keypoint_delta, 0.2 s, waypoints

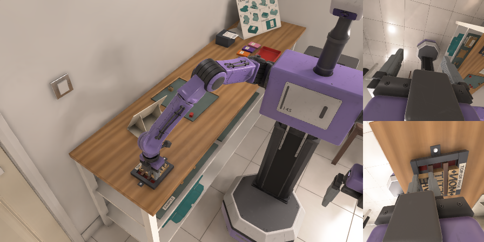R -119 978 655, 0 100 0, -82 0 58, 24. L 380 563 279, 0 100 0, -82 0 57, 94. Base. Camera 1033, 0 71 71, 100 0 0

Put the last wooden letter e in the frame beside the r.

R499505500496500503505500496 L500500500 B500500500
